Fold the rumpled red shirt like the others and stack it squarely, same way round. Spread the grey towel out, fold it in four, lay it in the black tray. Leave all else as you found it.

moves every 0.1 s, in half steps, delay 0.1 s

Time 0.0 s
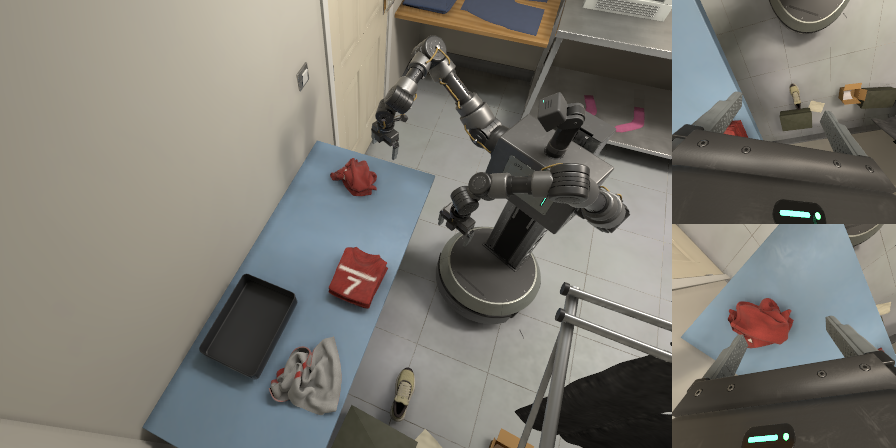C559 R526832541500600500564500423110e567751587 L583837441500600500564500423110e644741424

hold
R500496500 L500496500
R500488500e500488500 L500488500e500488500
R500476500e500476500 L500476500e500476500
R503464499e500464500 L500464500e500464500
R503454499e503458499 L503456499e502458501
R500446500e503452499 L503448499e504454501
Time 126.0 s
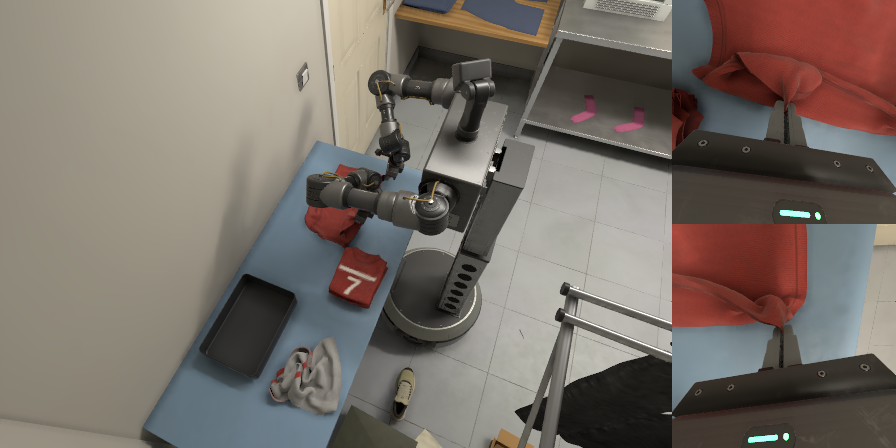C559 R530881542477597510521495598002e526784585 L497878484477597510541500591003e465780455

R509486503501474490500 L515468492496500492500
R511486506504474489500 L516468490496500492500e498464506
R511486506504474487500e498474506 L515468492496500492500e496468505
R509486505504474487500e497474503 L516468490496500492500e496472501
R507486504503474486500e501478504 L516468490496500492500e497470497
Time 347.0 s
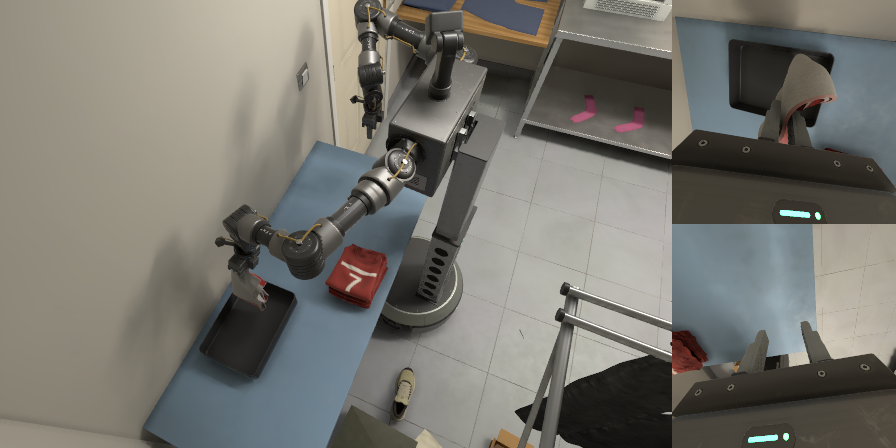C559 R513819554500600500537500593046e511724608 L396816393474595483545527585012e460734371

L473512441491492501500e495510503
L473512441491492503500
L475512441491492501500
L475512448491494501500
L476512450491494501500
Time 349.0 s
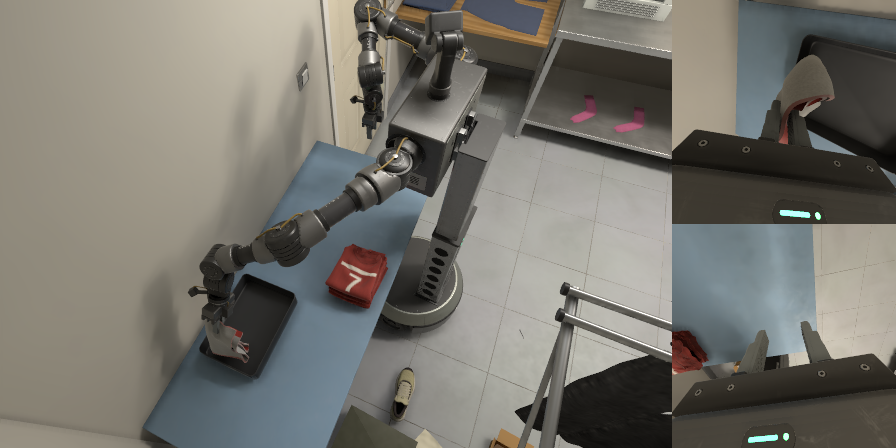C559 R513819554501600500537500593046e511724608 L377829352478587455535550579011e447742384

hold
hold
hold
hold
hold
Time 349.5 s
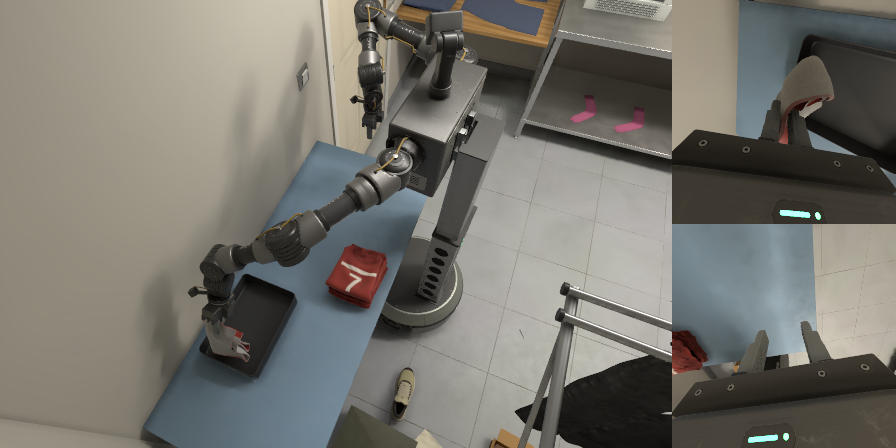C559 R513819554501600500537500593046e511724608 L377829352478587455535550579011e447742384

hold
hold
L500498500497502501500
L500500500
L502506501
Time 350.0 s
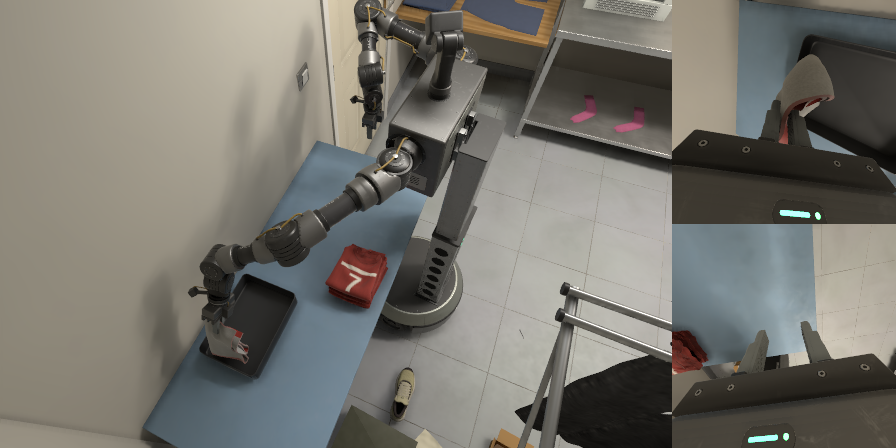C559 R513819554501600500537500593046e511724608 L377829352478587455536550579011e447742384

L502514501
L502518501498500499500
L502520501
L503522503
L503522505496500501500
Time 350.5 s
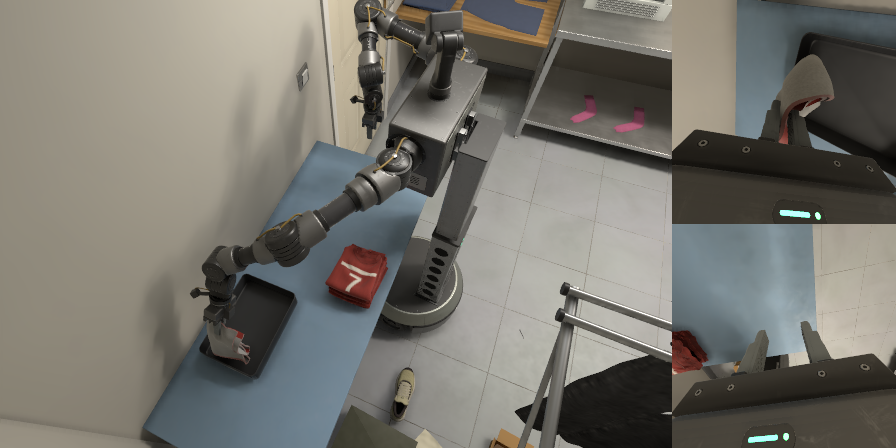C559 R513819554501600500537500593046e511724608 L377833352478586455536550579011e447744385

L504522506
L508520509496500501500
L512520515
L513518523496500501500
L517516531
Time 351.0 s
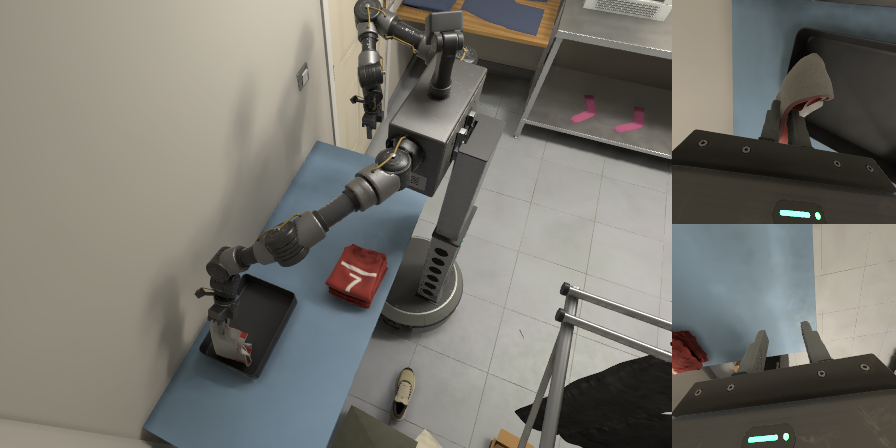C559 R513819554501600500537500593046e511724608 L378839354478585453536552577011e446747386

L518516533495500503500
L518518533
L517522533
L517526533
L517528533
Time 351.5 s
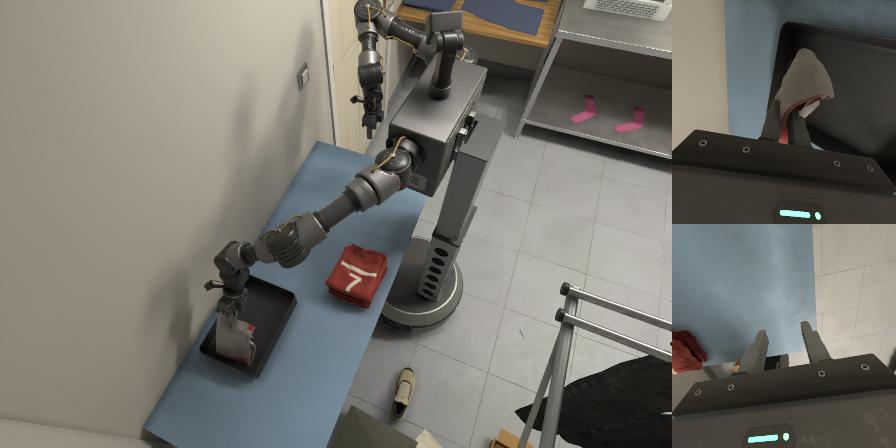C559 R513819554501600500537500593046e511724608 L383843362477584451535555576011e446748386

L515530530
L515530530500502500500
L515532530503502499500
L513532530505500497500
L514534528505500497500
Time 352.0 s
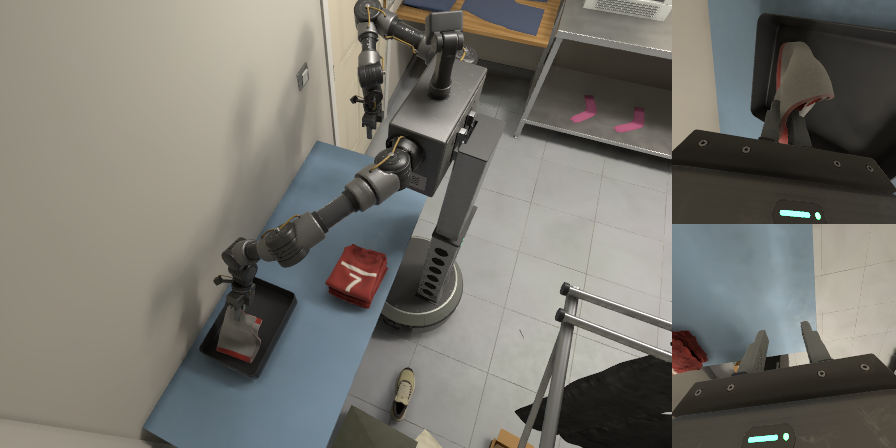C559 R513819554501600500537500593046e511724608 L387851370477584452536554576011e445751388

L514536528505500497500
L512538527505500497500
L512536527507500498500
L513536525508500496500
L511536525510500495500
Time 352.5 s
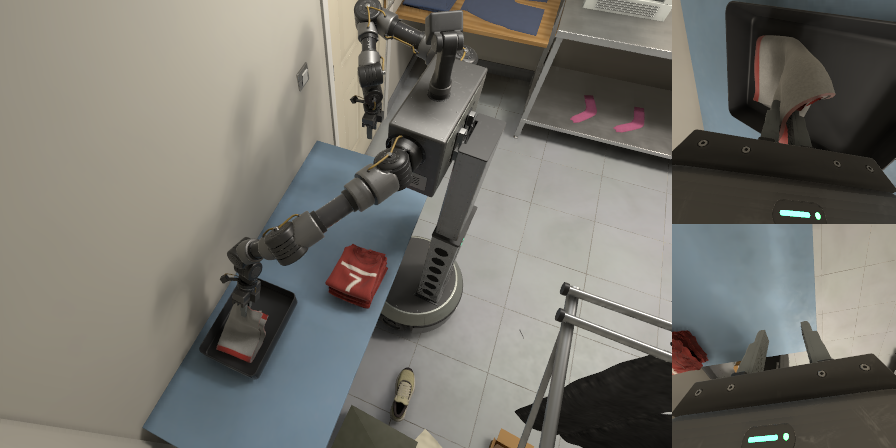C559 R513819554501600500537500593046e511724608 L390861377479587456537549579011e444755391

L511536523510500495500
L511534523510500495500
L510532522510502495500
L510532520510500495500
L509530518509500497500
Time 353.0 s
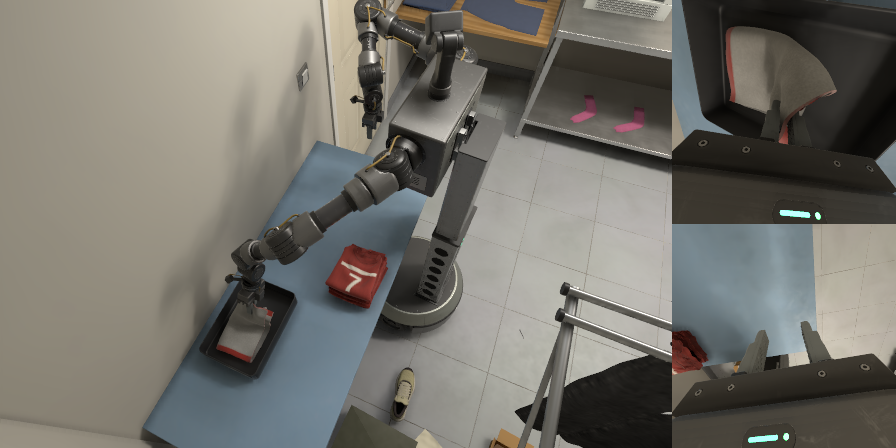C559 R513819554500600500537500593046e511724608 L392870383483591463539541583011e443760394

L510528516509500497500
L508526515510500495500
L508524515510500495500
L506522513510500495500
L505518510508500496500
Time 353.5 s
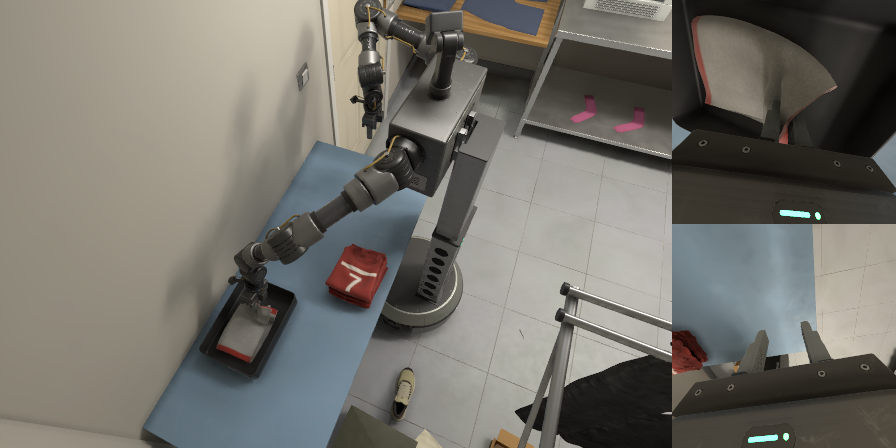C559 R513819554500600500537500593046e511724608 L394877387486594470540533586011e443764397

L504516508508500496500
L504512508
L503508505504500499500
hold
hold
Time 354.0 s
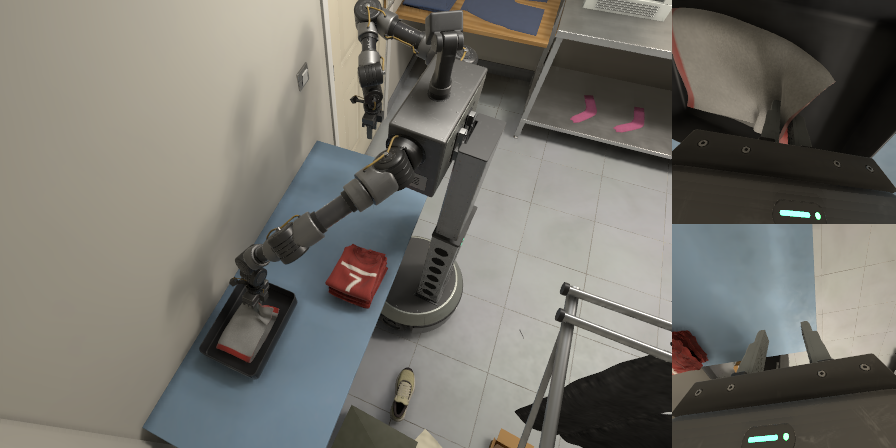C559 R513819554500600500537500593046e511724608 L395881389488596475540528587011e443767398

hold
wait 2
L501498503501500498510
L501498504501500498511
L502500507503500497500
L504502508505500497518
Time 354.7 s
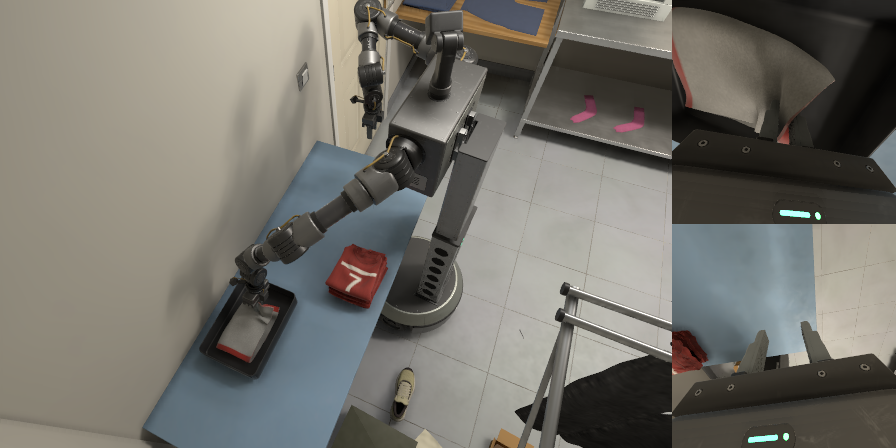C559 R513819554500600500537500593046e511724608 L395881389489596475541527587021e443767398

L506502508505500497500
L505502510507500498512
L506500513508500496500
L506500513508500496512
L506500515508500496500
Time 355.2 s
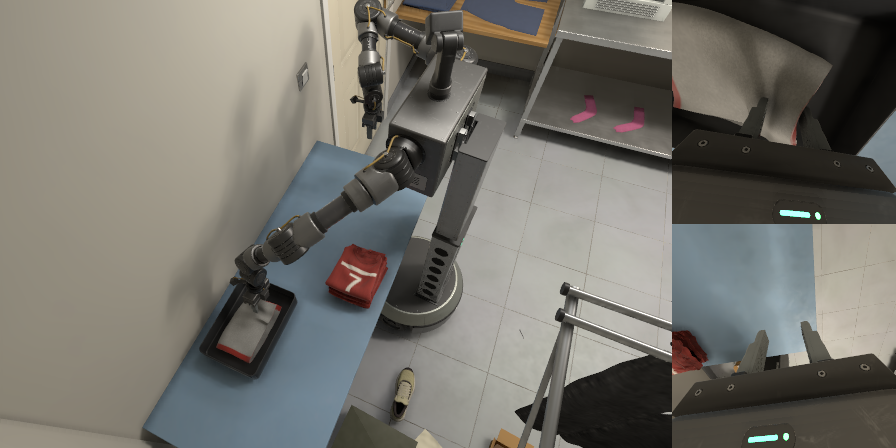C559 R513819554500600500537500593046e511724608 L397881392491598481541521589051e443767398

L506502515505500497510
L506502513505500497500
L506500513505500497506
L505500510505500497500
L504500508504500499500
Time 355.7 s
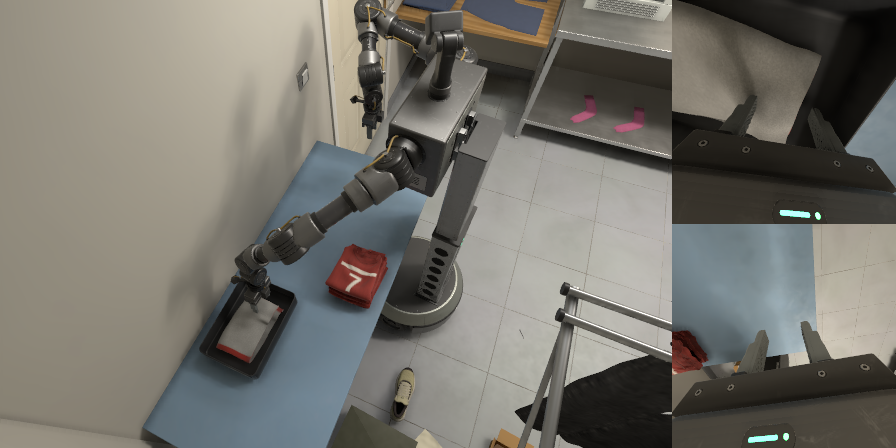C559 R513819554501600500537500593046e511724608 L398882395494599486542516590072e444767397

hold
hold
hold
L500482500501500498500
L500466500503500499500
L501452503503500499500
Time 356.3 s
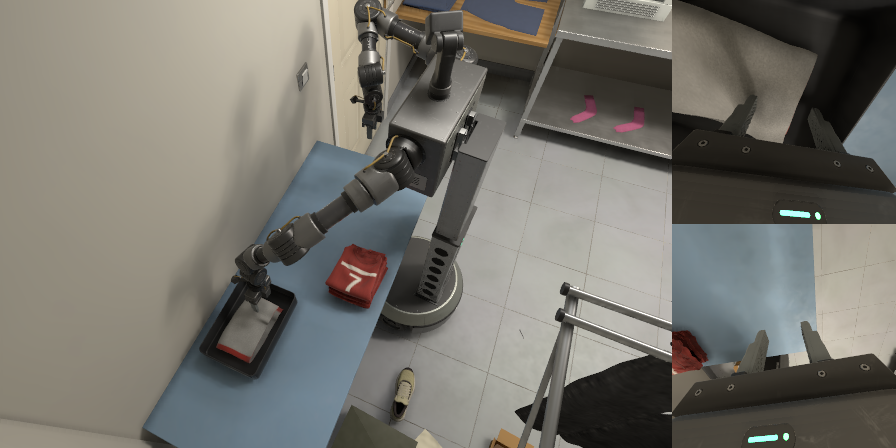C559 R513819554501600500537500593046e511724608 L398881396494599487542514590072e444766396

L503446503503500499500
L501442504505498497500
L502444507505498497500
L514452521
L527460539
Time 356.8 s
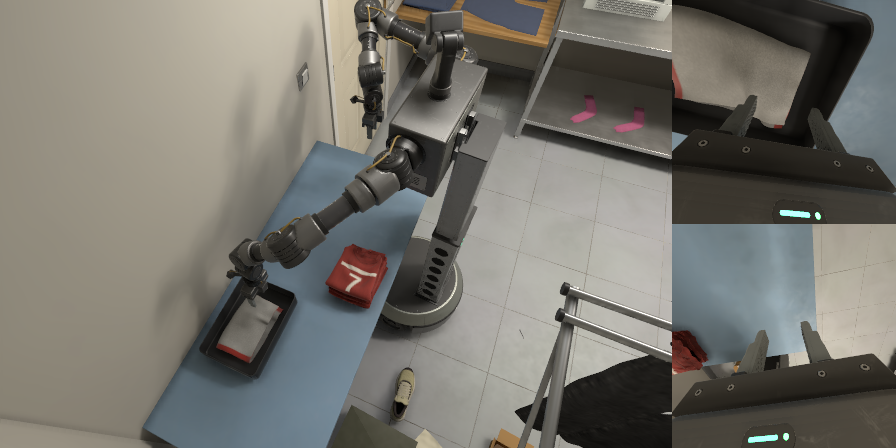C559 R513819554501600500537500593046e511724608 L399867397496599490541511590072e446757389

L539472553e507476485
L545482561498500499500e499482497
L545492561496500501500
L541498556495500503500
L536500550495500503500
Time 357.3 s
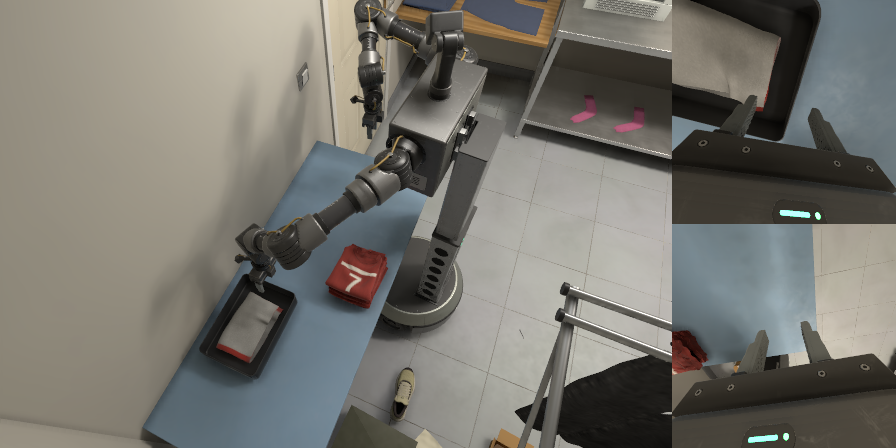C559 R513819554501600500537500593046e511724608 L408861409495599489541512590072e446752387

L532500542495500503500
L528500537496500501500
L520500528496500501500
L511500516
hold
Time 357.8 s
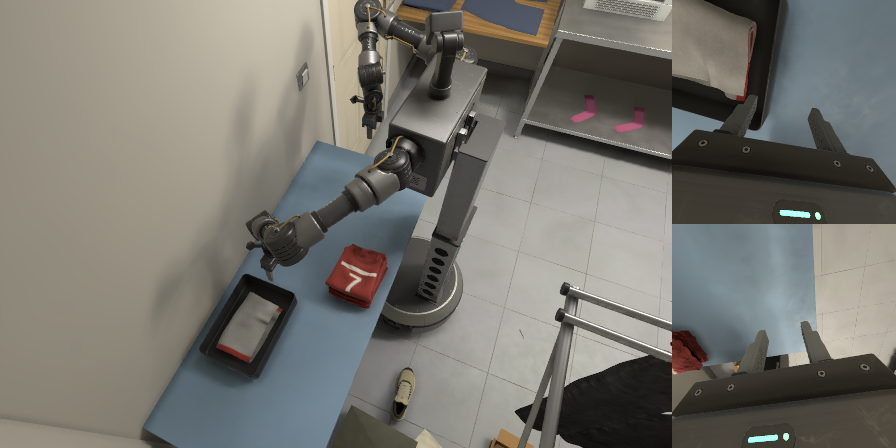C559 R513819554500600500537500593046e511724608 L415861419493599485541517590072e444753390

L503500499
hold
hold
hold
L508496509
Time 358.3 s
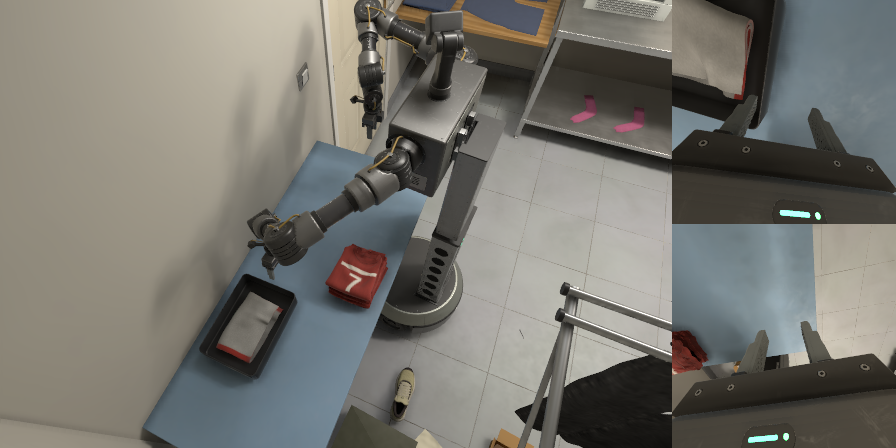C559 R513819553500600500537500593046e511724608 L416861420493599485541517590072e444753390

L513490517
L521486526503502499500
L523484531
L530482535503500499500
L535480541
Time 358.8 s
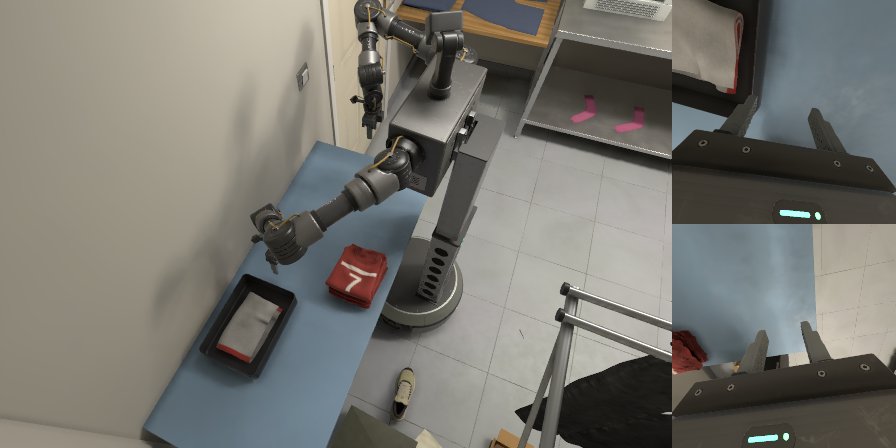C559 R513819554501600500537500593046e511724608 L420858425494599486542516590072e444752391

L538480544503500499500
L541478547503500499500
L547478549503500497500
L550478552503500497500e484492524
L554478554504500499500
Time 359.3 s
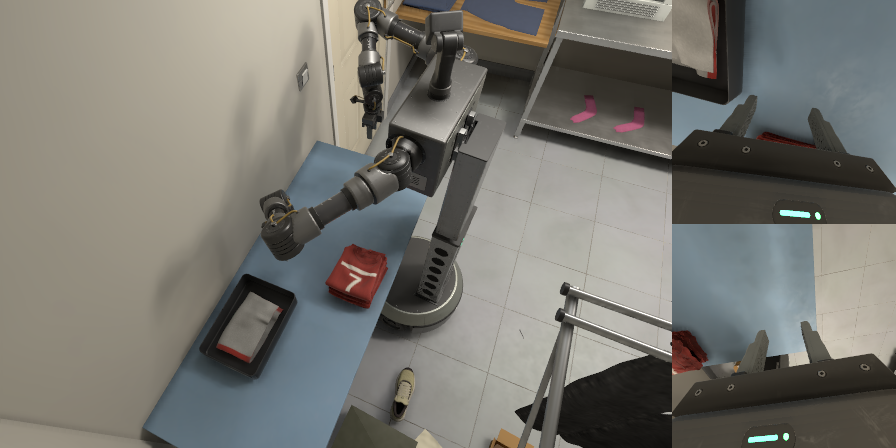C559 R513819554501600500537500593046e511724608 L431853437495599488541513590072e442752394

L556480552503500499500
L561482552503500497500
L563484552e475496551
L563484552e469486563
L563484550e469492574
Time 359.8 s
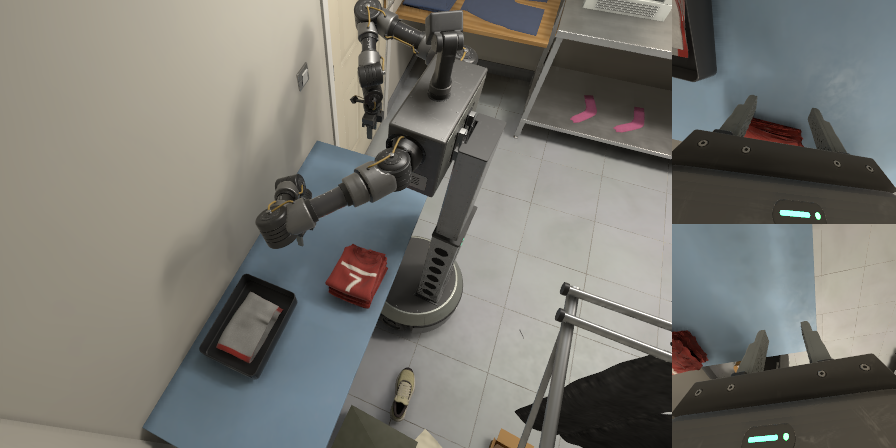C559 R513819554501600500537500593046e511724608 L446848450496599491542510590072e437751403

L563486550501500498500e472488585
L564488549e472486590
L562488548
L560488547e483498602
L559490545e486492607
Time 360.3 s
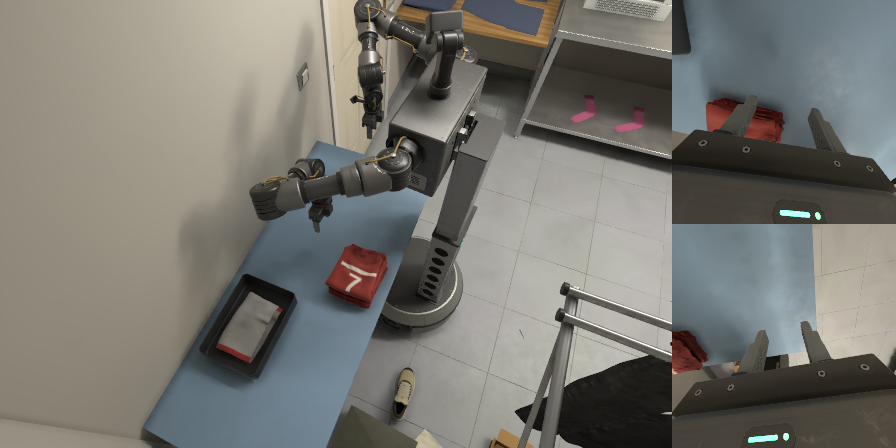C559 R513819554501600500537500593046e511724608 L462844463496600491542510590072e430749425

L556492542e492490607
L551494538503500499500e501496591
L548494535
L545496530e509496587
L540498526e513488589
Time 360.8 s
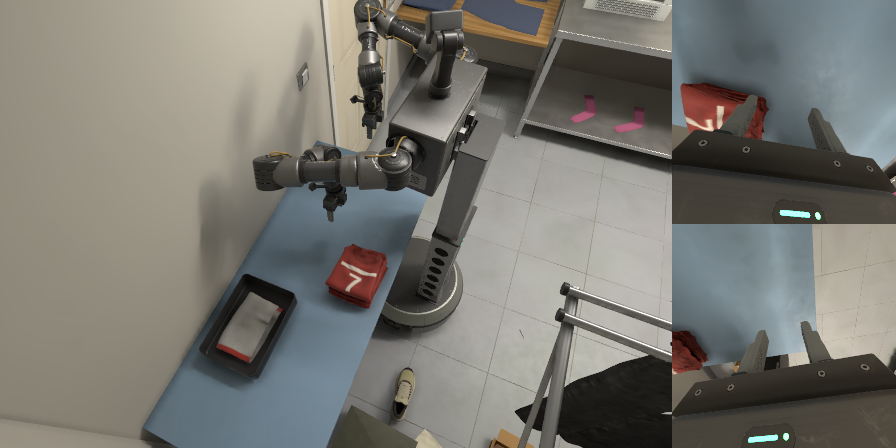C559 R513819554501600500537500593046e511724608 L475843473496600492541508591072e429748450

L530498523
L523498518
L516498509
hold
hold
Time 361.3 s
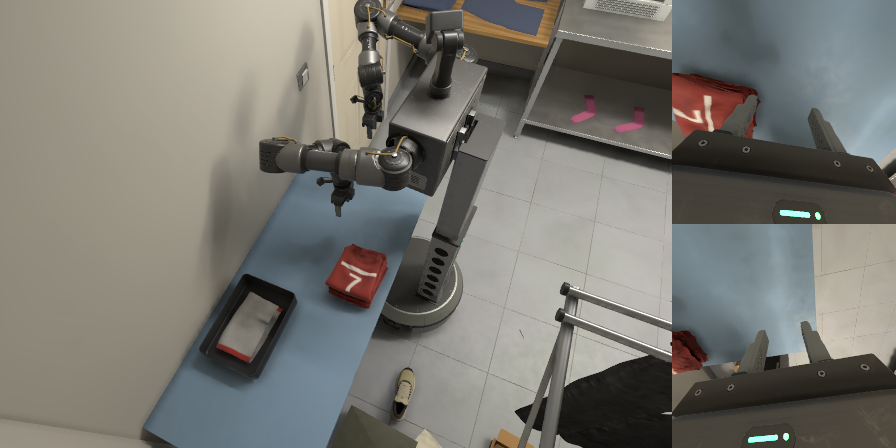C559 R513819554500600500537500593046e511724608 L481842477496600492542509591072e431747466

hold
hold
hold
hold
L500500500
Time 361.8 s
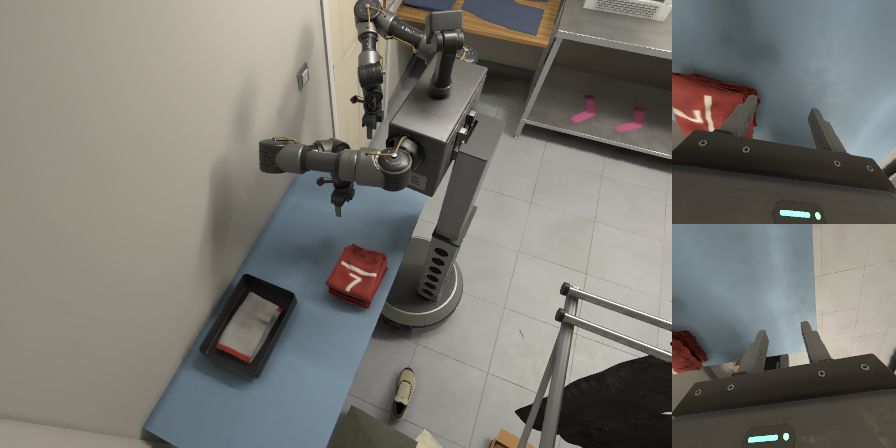C559 R513819554500600500537500593046e511724608 L481842477497600492542508591072e431747466

hold
hold
hold
hold
hold
hold
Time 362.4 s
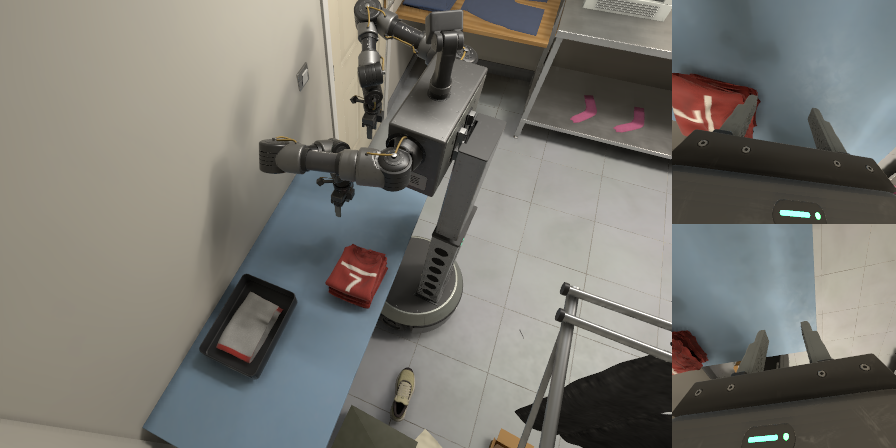C559 R513819554500600500537500593046e511724608 L481842477497600492542508591072e431747466

L500500500
hold
hold
hold
hold
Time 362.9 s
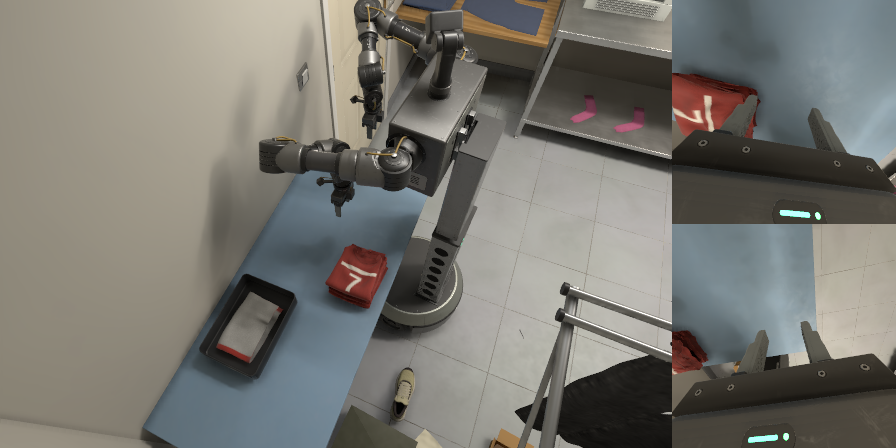C559 R513819554500600500537500593046e511724608 L481842477497600492542508591072e431747466

done
